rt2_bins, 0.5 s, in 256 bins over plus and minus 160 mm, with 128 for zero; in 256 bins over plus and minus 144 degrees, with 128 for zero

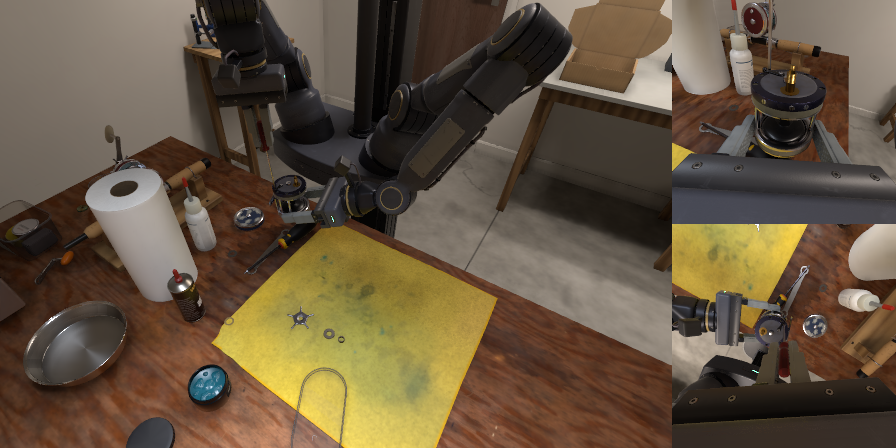R 446 69 243, -2 8 -100, 58 -81 -7, 11. L 412 99 73, 30 -89 -34, -95 -32 0, 69. Base. Camera 863 514 594, -60 -41 -69, -56 83 0

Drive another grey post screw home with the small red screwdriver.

0 128 128 124 128 128 127 255 128 128 128 128 128 128 117 128 128 128
